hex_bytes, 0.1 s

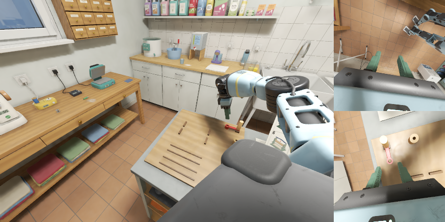R 371 473 589, 30 94 -19, -49 -2 -87, 46. L -418 259 -98, 0 100 0, 89 0 -45, 47. Base. Head -36 37. Camera 587, 0 60 80, 100 0 0

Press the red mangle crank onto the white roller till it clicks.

8097FC804800800800952800800800800800800927800800800800800
